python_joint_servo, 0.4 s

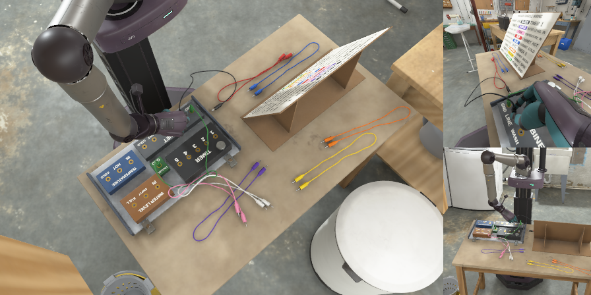R joints 39 72 1 112 -121 -46 47, 289 -19 70, -43 40 -81, 69 72 -1, 1, tips 14 36 125, 16 58 127, 7 44 67, -10 42 60, -22 40 55. Torso joints 867. Base. Camera 845 -233 1149, -33 21 -92, 63 77 -5
arm.servo_j([0.683, 1.251, 0.021, 1.949, -2.110, -0.811, 0.825])
arm.gripper.move(0.001)
arm.move_thumb(0.014, 0.036, 0.125)
arm.move_index(0.016, 0.058, 0.127)
arm.move_middle(0.007, 0.044, 0.067)
arm.move_ring(-0.010, 0.042, 0.060)
arm.move_little(-0.022, 0.040, 0.055)
torso.move(0.867)
base.move(0.000, 0.000, 0.000)

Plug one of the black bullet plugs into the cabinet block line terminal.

arm.servo_j([0.681, 1.251, 0.022, 1.951, -2.107, -0.808, 0.822])
arm.gripper.move(0.000)
arm.move_thumb(0.014, 0.043, 0.123)
arm.move_index(0.017, 0.050, 0.125)
arm.move_little(-0.021, 0.040, 0.054)
